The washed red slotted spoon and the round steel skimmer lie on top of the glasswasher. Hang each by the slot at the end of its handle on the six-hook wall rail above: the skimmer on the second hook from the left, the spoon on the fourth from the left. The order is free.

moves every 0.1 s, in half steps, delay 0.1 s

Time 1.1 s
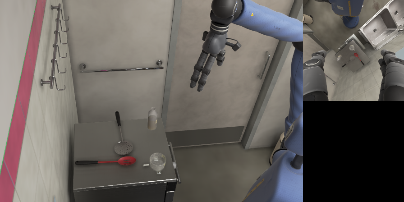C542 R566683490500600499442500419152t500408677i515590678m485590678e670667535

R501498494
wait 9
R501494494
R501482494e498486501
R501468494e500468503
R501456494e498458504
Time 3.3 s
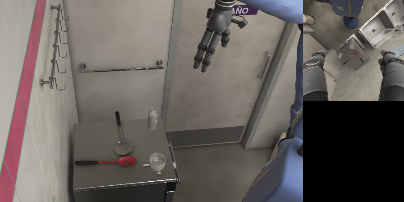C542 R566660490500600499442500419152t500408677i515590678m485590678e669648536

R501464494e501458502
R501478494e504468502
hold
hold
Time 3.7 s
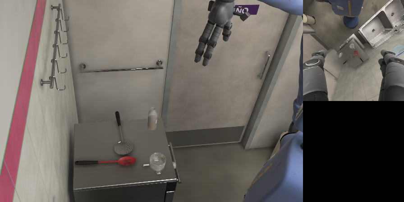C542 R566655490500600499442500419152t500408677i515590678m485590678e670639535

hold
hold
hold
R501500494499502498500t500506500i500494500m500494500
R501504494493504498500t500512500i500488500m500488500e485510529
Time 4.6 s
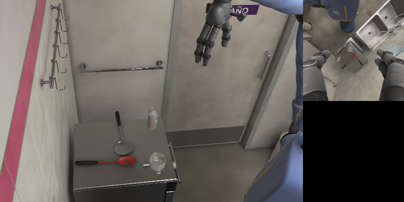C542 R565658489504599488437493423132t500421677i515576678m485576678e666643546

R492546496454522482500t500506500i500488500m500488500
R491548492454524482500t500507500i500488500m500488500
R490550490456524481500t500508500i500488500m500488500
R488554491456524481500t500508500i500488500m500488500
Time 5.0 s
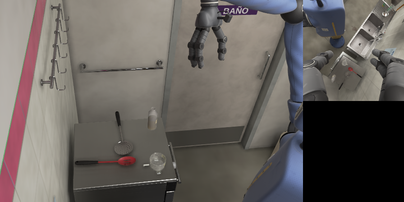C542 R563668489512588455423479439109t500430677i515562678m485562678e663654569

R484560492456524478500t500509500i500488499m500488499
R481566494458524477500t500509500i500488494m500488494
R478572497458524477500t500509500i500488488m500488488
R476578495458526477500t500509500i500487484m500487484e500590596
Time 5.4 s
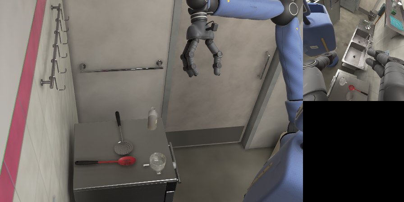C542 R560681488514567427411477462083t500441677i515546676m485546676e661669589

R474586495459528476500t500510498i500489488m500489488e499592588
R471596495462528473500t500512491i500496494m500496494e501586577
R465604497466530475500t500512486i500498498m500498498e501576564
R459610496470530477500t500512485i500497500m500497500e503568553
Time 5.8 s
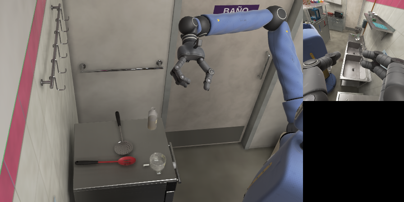C542 R554699487508540409402488486055t500454674i515532660m485532660e660687607

R455612497477530480500t500510490e499558541
R452612499482532483500t500507498i500499500m500499500e499548531
R448612501489532486500t500503503i500494498m500494498e500534523
R446612505496532488500t500499500i500499500m500499500e495524514
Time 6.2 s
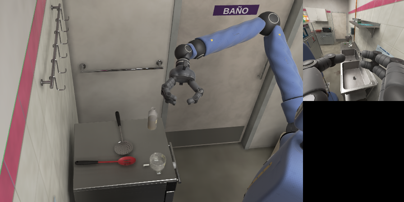C542 R543723488491522403400503509039t500468659i515529660m485529660e660698615

R444606505501534492500t500500498e492514506
R440606507505534494500t500502498e488508501
R439604509509534496500t500502499e482502496
R437604510510536497500e476500491
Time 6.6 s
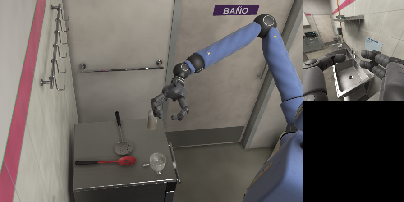C542 R530747490470522407406510533037t500469659i515528660m485528660e656702616

R434600512513536498500e469496486
R434598512516534498500e463496481
R432596513517534500500e455494477
R429594516519534498500e445494471
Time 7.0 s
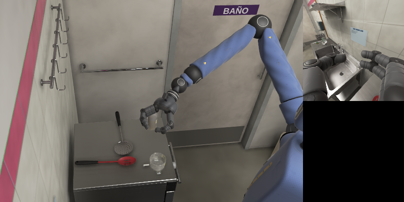C542 R516770493449530419417509555036t500470659i515528660m485528660e649702613

R428592517520534497500e438494464
R426592518521532494500e432494456
R423590518522530493500e424494449
R422590519522530493500e418494441
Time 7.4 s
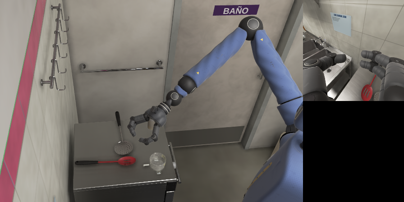C542 R499791498433541438433502574036t500470659i515528660m485528660e635700605

R421586522523528490500
R418584521524526485500
R417580523524524482500
R416580525526522478500e408500404
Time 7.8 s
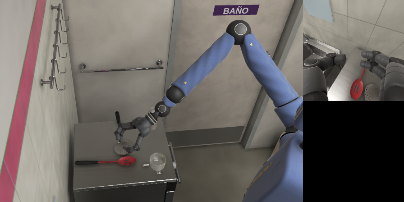C542 R481811504427555459448495585036t500470659i515528660m485528660e617700592

R415578527525520474500e407526417
R412576526523518468500e404548422
R412574529522518463500e399550403
R413570528523516460500e398570404
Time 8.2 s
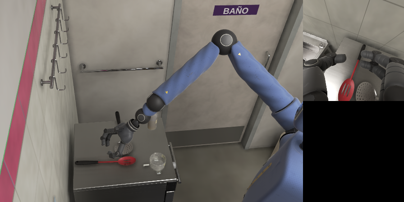C542 R462829510436574479458490590036t500470659i515528660m485528660e598705574

R424560519521512462500e403590415
R439548516515510466500e416576408
R463528511510508477500e443548421
R482508503507504490500
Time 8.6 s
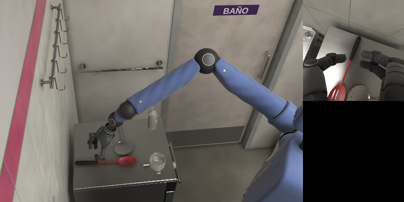C542 R447843516456589492462489592036t500470659i515528660m485528660e579720556

R496500501
hold
hold
R502498499
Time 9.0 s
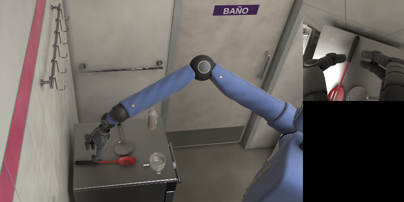C542 R444846517463593497463489592036t500470659i515528660m485528660e575722550

hold
R499504496
R498512497
R496530495
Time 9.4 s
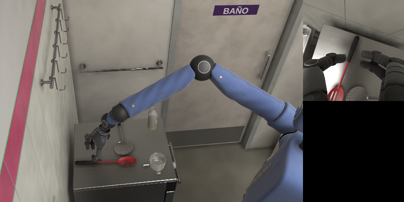C542 R443847517462593497463488592036t500470659i515528660m485528660e575723550

R494546495
R491552494
R491548494e479554496
R496534495e484552505
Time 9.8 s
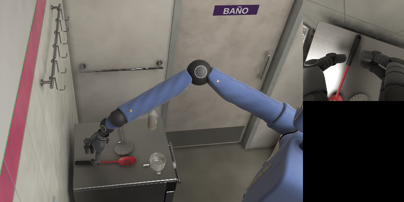C542 R442856517463593497463488592036t500470659i515528660m485528660e572729548

R500518497e489542508
R502506499e492526503
R503498498500502500500e495514496
Re494514495
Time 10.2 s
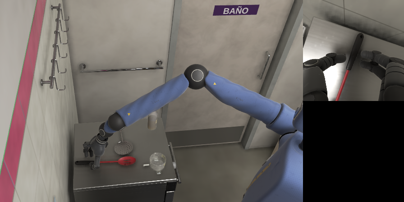C542 R440862516463593497463488592036t500470659i515528660m485528660e570736550

R500498497
hold
hold
R503500498
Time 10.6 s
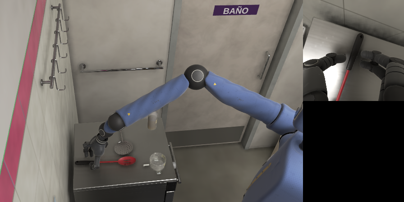C542 R441861516463593497464488593036t500470659i515528660m485528660e570736550

R504502495
R504504495
R502506496
R500508497
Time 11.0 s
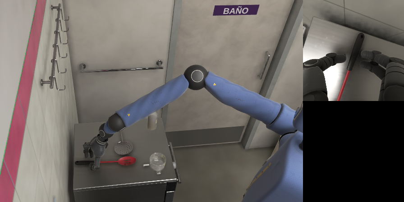C542 R441862516463593497464488593036t500470659i515528660m485528660e570737550

R500508497
R502506499
R503506498
R503506498
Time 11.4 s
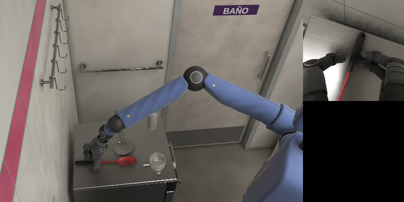C542 R441865516463593497464488593036t500470659i515528660m485528660e570738550

R503506498
R502508499
R500508497
R502496499
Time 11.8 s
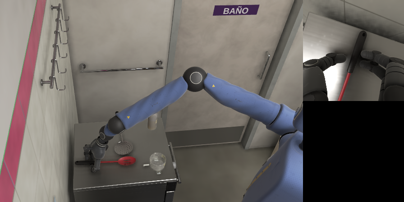C542 R441867516463593497464488593036t500470658i515528660m485528660e569740550

hold
R500498497
hold
hold
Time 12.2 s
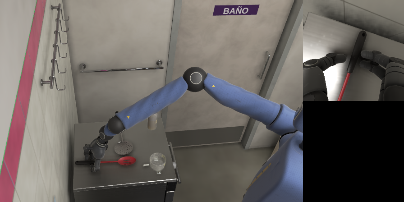C542 R441867516463593497464488593036t500470658i515528660m485528660e569740550

hold
Rt500503500i500497500m500497500
Rt500505500i500495500m500495500
Ri500495500m500495500
Rt500503500i500495500m500495500
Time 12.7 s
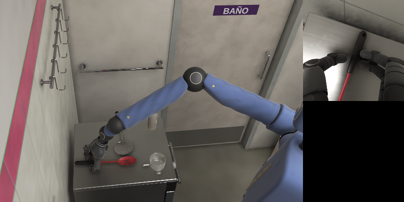C542 R441867516463593497464488593031t500473658i515526660m485526660e569739550

Rt500502500i500495500m500495500
Rt500503500i500495500m500495500
Rt500503500i500495500m500495500
Rt500500501i500499500m500495500
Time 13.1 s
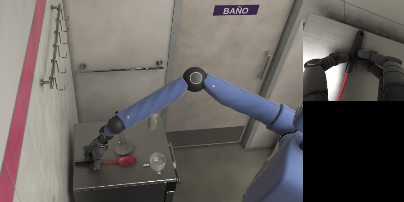C542 R441867516463593497464488593021t500476659i515520660m485520660e569739550

Rt500498500m500495500
Ri500500499m500495500
Rm500495501
Rm500496501
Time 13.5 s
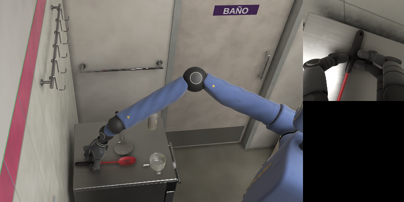C542 R441866516463593497464488593019t500475659i515519660m485514660e569739550

Rt500504499i500498500m500500499
Rt500510496i500494498m500497497
Rt500514493i500491496m500493495
Rt500513493i500490495m500490495
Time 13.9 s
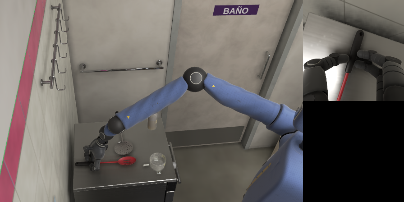C542 R441867516463593497464488593015t500478658i515518659m485513659e569739550

Rt500512495i500489495m500489495
hold
Ri500489495m500488494
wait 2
R500494497
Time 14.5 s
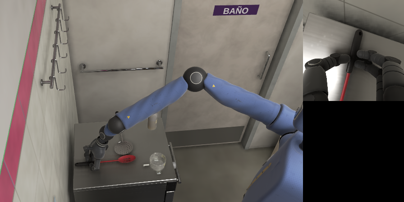C542 R441866516463593497464488593013t500480657i515518659m485513660e569739550

R500484497
R503458498t500509496i500492497m500489493
R504432499t500506497i500501502m500489493
R506410501501500502500t500507497m500488492
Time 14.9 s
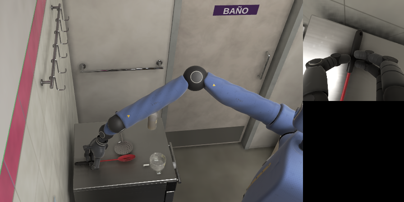C542 R441863516463593497464488593008t500481657i515510655m485514661e570737550

R507398502502500503500t500506497i500504503
R509392508503500508500t500509497i500501503m500486492
R511394514503500510500
R513394520503500510500
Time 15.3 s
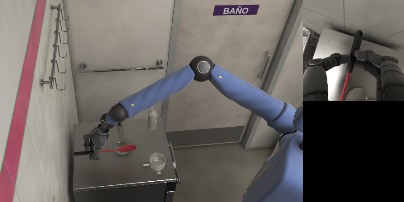C542 R442841517459591499465486592009t500481658i515511656m485514661e576722552

R513394520504500509500t500509496i500499502m500484490
R514396519504500509500t500510495i500498501m500483489
R513396518504500509500t500511494i500497500m500482488
R512394519506500511500t500512493m500481487
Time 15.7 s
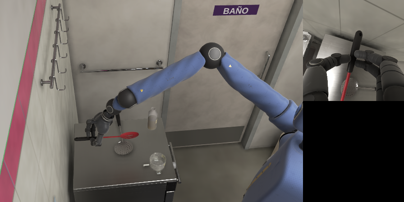C542 R444821521453588501466481592008t500482659i515511658m485514662e585707556

R513394518506500511500t500511494i500499501m500482488
R513394518504500509500t500508496i500501502m500484489
R512398519503500508500
R512396519504502509500
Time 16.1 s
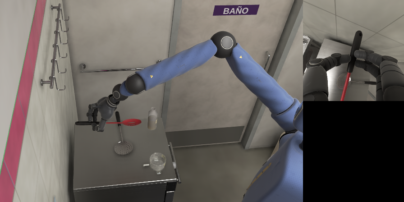C542 R447795527445583504468474591008t500481659i515511658m485514662e596694559

R512394519506500508500t500509495m500483488
R512394519505500506500t500510494i500500501m500482487
R513396518505500506500t500511494i500499501m500481487
R512396519506500508500t500512493m500480486
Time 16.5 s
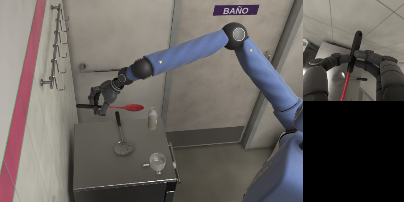C542 R449772532440579507470469590008t500481659i515511658m485514662e605683559

R512396519506502508500
R512396519506502508500
R512396519506500508500
R512396519505500506500
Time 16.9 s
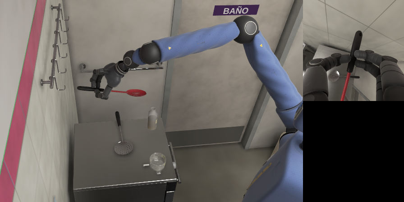C542 R451752537435576510473464589008t500482659i515511658m485514662e614674558

R513396520505500506500
R510396520506502508500
R510394520506502508500i500500502m500480485
R512398519508500507500
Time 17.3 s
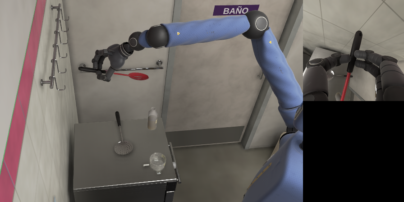C542 R453726543431571514476459588008t500482659i515511658m485514662e622667556

R512396519508500507500
R512398519506502508500
R509400518506502508500
R501414514505500506500m500479484
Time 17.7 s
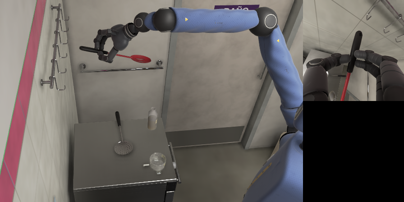C542 R456703549427566517478453586008t500482659i515511658m485514662e628661552

R489430508504500505500
R473456500504502505500
R464476492
R462488489i500501503m500479483
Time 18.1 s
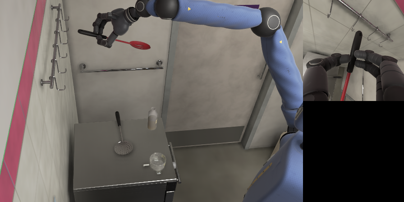C542 R454688552425563519480450585008t500481659i515511658m485514662e627660546

R470490490
R484492492
R496492495
hold
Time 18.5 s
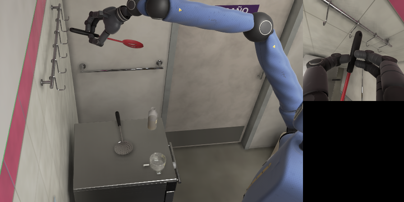C542 R446687551425563520481450584008t500481659i515511658m485514662e621662541

hold
hold
R497500492
R497500492i500502504
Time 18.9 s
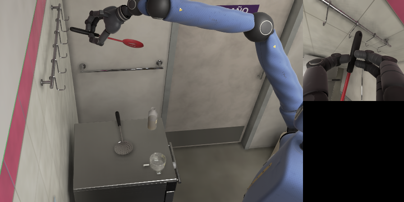C542 R447686551424562520481450584008t500481659i515511658m485514662e620662541

hold
R502496493
R504494492
R504496492
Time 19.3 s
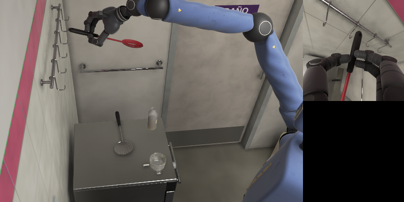C542 R446686551424562520481450584008t500481659i515511658m485514662e620662541

hold
hold
hold
R498500494
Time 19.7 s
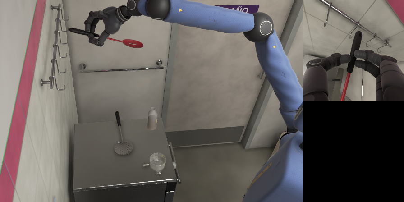C542 R446686550424562520481450584008t500481659i515511658m485514662e620662541

R495504494
R490514493
R484522492
R480526493t500509496i500504504m500483487
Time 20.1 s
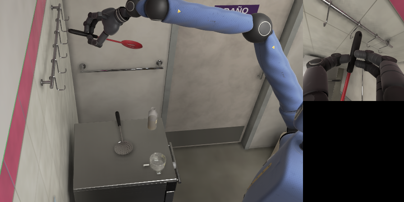C542 R445688550424562520481450584008t500481659i515511658m485514662e619663541

R481526492t500508496m500483488
R488516491
R495506494i500502502
R501500494i500499500
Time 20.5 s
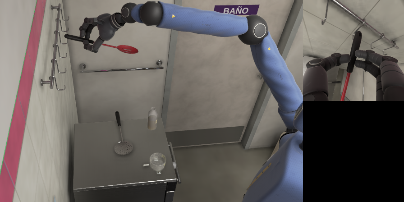C542 R441693549424562520481450584010t500481659i515513660m485514662e616665541

hold
hold
hold
R499504496
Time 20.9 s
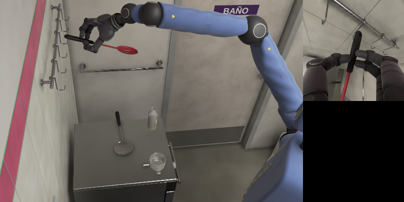C542 R441694549424562520481450584011t500481659i515514661m485514662e615666541

R499508496
R502510496
R502510496
R501510494
